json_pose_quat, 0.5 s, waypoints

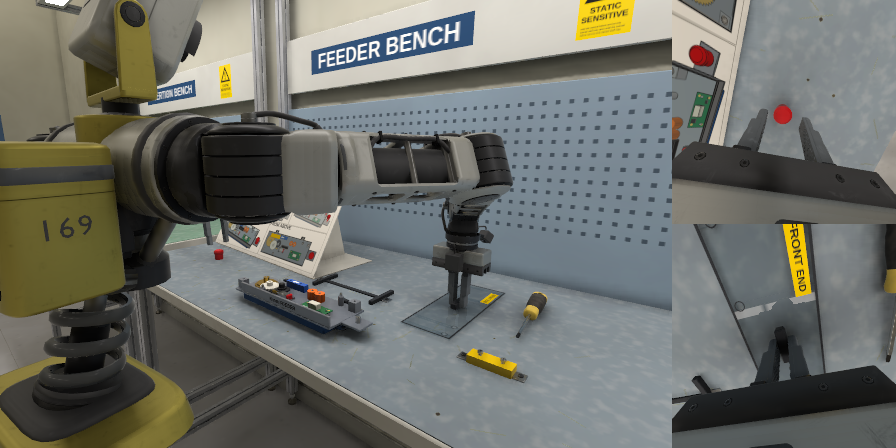R 568 -303 18, 0 0 -100, -15 -99 0, 13. L 523 437 62, -3 -17 -98, -99 15 0, 45. Base. Camera -221 -506 343, 82 54 -20, 55 -83 0
{"right": {"position": [0.568, -0.303, 0.018], "rotation": [0.001, 0.997, -0.075, 0.001], "gripper": 0.013}, "left": {"position": [0.523, 0.437, 0.062], "rotation": [0.067, 0.651, -0.754, 0.055], "gripper": 0.045}, "base": [0.000, 0.000, 0.000]}

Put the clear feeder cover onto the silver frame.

{"right": {"position": [0.543, -0.267, 0.097], "rotation": [0.000, 0.998, 0.055, 0.002], "gripper": 0.000}}
